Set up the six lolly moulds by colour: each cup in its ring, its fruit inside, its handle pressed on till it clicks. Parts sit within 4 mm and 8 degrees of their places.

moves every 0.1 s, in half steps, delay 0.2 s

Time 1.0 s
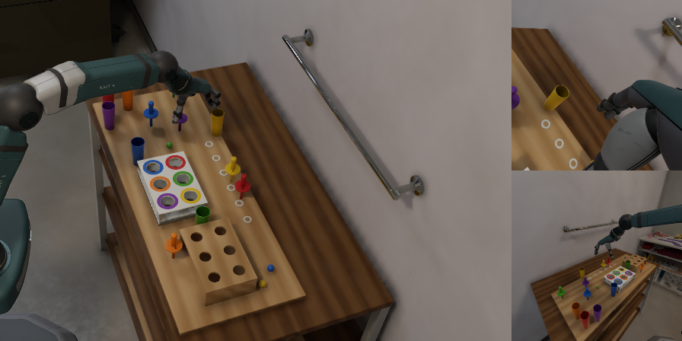C546 R493821603500600500578500563096t515488623i521606624m504606625e405759526

hold
R500498500
R500490500e500490500
R500480500e500478500
R500470500e500468500
R500462500e500462500
R500454500e500458500
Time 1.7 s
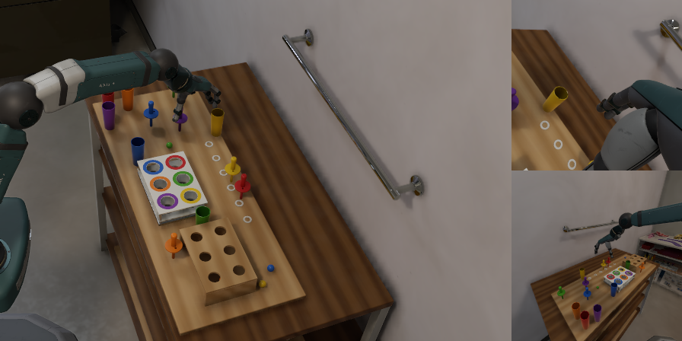C546 R493819603500600500578500563096t515488623i521606624m504606625e405757526

R501446498e498456499
R501448498e498456499
R500454500e500456500
R500458500e500456500
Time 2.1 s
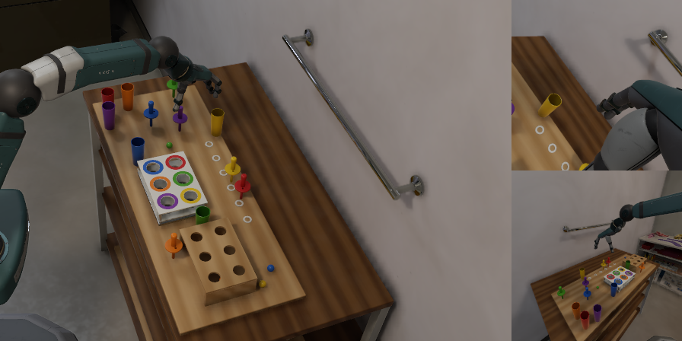C546 R494809603500600500578500563096t515488623i521606624m504606625e405748526

R500458500e500456500
R498456499e500456500
R500456500e500456500
R500456500e500456500
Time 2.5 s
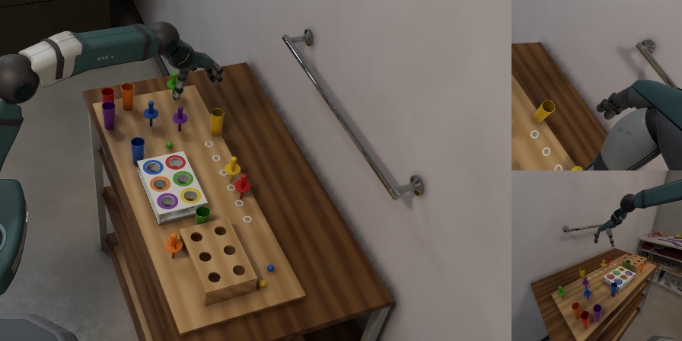C546 R494799603500600500578500563096t515488623i521606624m504606625e405739526

R500458500e500456500
R500456500e500456500
R500456500e500456500
R501456498e500456500
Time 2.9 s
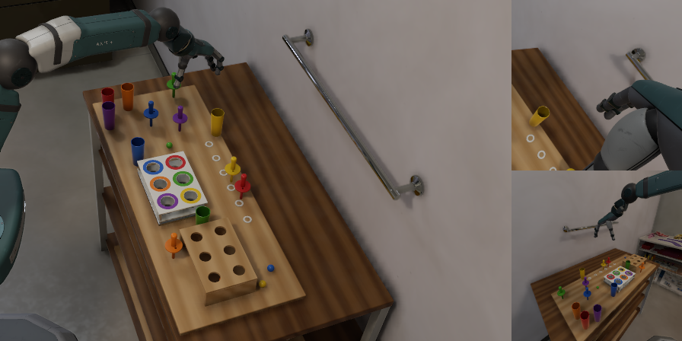C546 R494790603500600500578500563096t515488623i521606624m504606625e405729526

R501456498e500456500
R500456500e500456500
R500456500e500456500
R500458500e500456500
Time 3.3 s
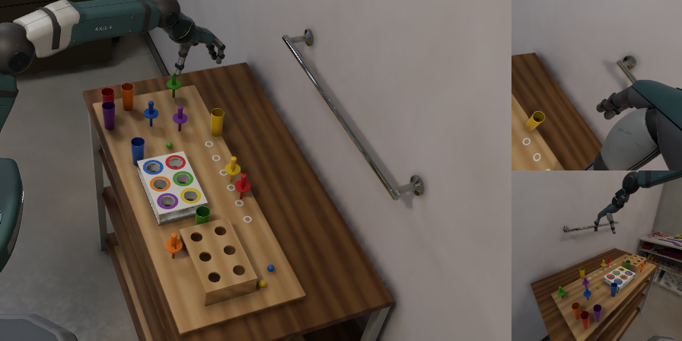C546 R494781603500600500578500563096t515488623i521606624m504606625e405720526

R500456500e500456500
R498456499e500456500
R498456499e500456500
R500460500e500458500
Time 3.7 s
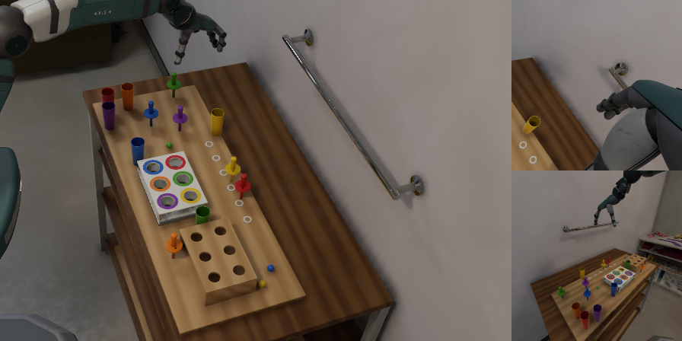C546 R494771603500600500578500563096t515488623i521606624m504606625e405711526

R500466500e502458501
R500476500e502464501
R500484500e500478500
hold
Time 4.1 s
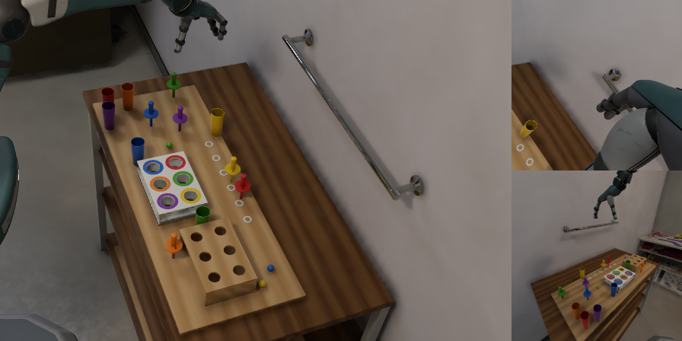C546 R493763603500600500578500563096t515488623i521606624m504606625e405702526

hold
hold
R501498498
Ri501500500
Ri502500500m501500500
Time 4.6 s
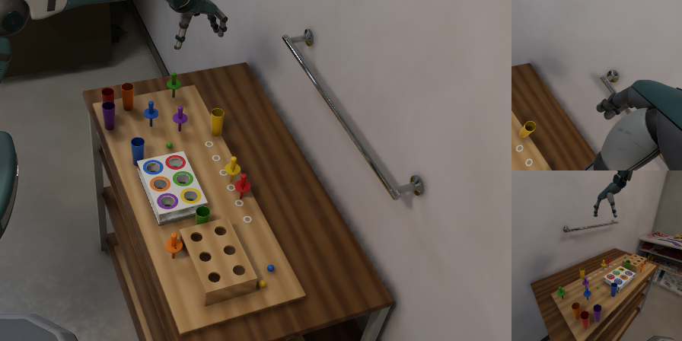C546 R493761603500600500578500563096t515488623i521606624m504606625e405699526

Rm502500500
Rm502500500
hold
Ri501500500
hold
Rt500502501i501497501m500498500
R489516499t500511501i500485501m500488500
R476540500500498500500t500512501
R461564498500494500500t500512501i500488500m500488500
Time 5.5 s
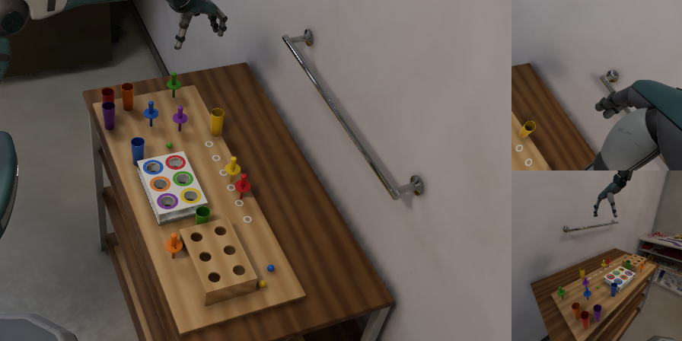C546 R494761603500600500578500563096t515488623i524605624m506606625e405699526

R451580497500494500500t500509501i500490500m500488500
R444590496500494500500i500489500m500488500
R444594498500492500500t500502498i500490500m500488500
R444592498500492500500t500506499i500496500m500495500
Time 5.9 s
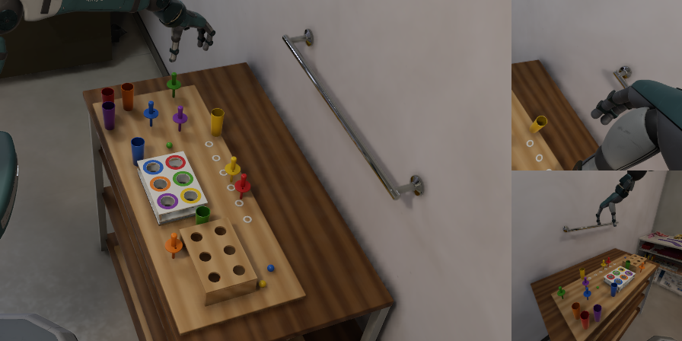C546 R486773602500600500576500565072t515503626i524589626m506591625e402697525

R444592498500492500500t500508499i500498500m500495500
R444592498500494500500t500506500m500499500
R445594499499494502500t500507500i500494499m500493499
R448596498499492502500t500504500i500499500m500499500
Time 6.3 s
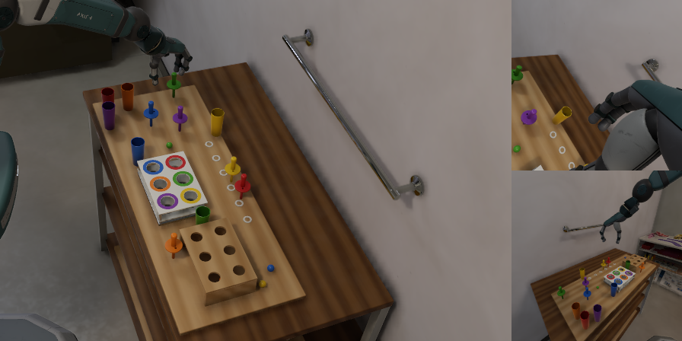C546 R475793602501600500572500569057t515508625i524580626m506581625e400697526

R453596498500492500500t500510499i500495499m500495499
R456598500500494500500t500501500i500503500m500502500
R462602500500496500500
R471602500500496500500
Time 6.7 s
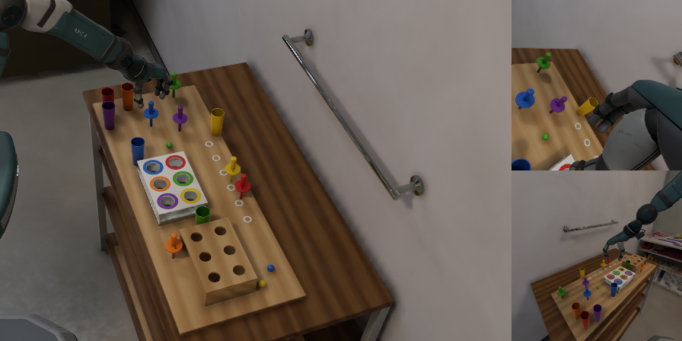C546 R464814601500600500569500573046t515515624i524576625m506577625e403700531

R478598501500496500500
R485584500
R494566499
R498540499
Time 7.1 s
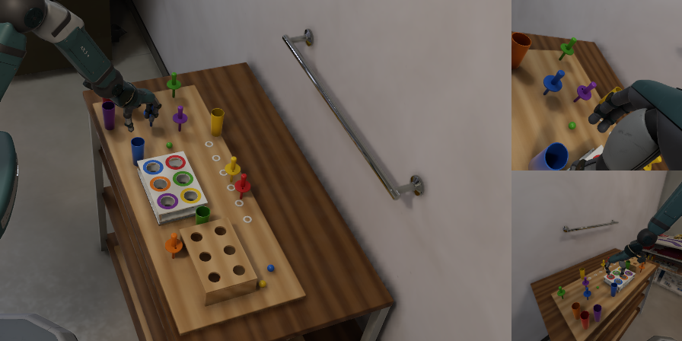C546 R458835601500600500566500575048t515515624i524579625m506578625e410708541

hold
hold
R500498500
hold
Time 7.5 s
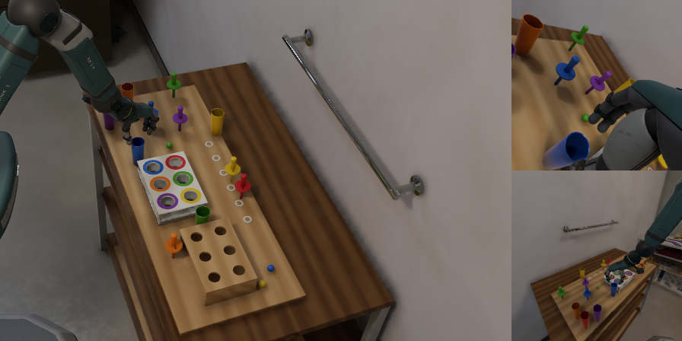C546 R457845601500600500566500575049t515515624i524579625m506579625e414713546

hold
hold
R497522501t500505500i500495500m500496500
R497544503
R499544502t500505500m500496500
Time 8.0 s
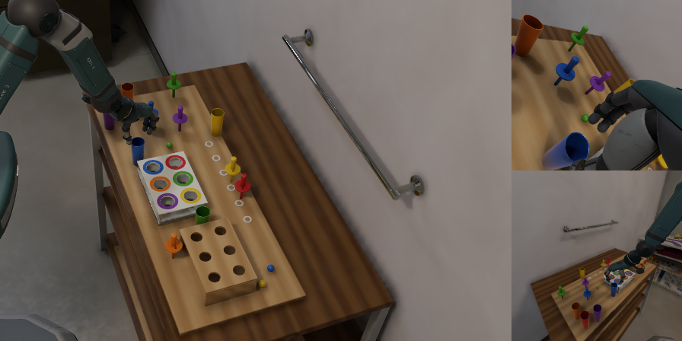C546 R457845601500600500566500575049t515515624i524579625m506579625e414713546

R501528503t500505500i500496500m500496500
R500512500t500504500i500496500m500496500
Rt500504500i500496500m500496500
Rt500504500i500496500m500496500
